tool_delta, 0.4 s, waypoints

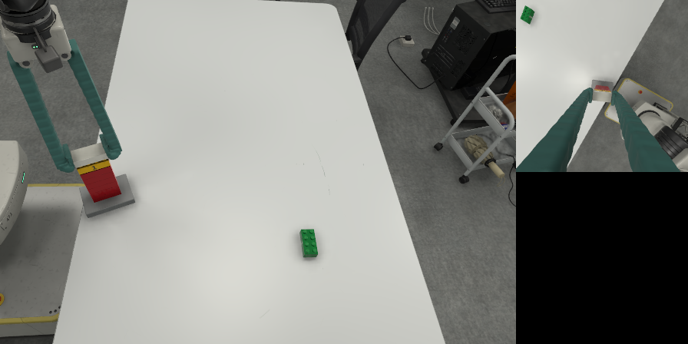R -289 643 477, -2 100 2, -90 0 -44, 63. Camera 825, 8 82 57, 100 -10 0

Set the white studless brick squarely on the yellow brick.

R499500476500500501491
